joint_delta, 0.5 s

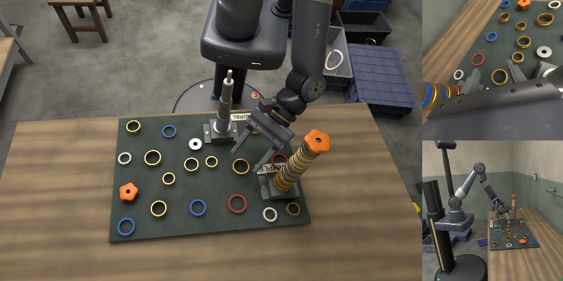R joints -29 47 104 -90 44 -38, 538 94 85, 65 -43 -63, -55 -83 0, 61. Torso joints 510. Base. Camera 820 31 674, -47 -5 -88, -18 98 4

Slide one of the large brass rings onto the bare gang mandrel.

R504566497430503592500 B500500500
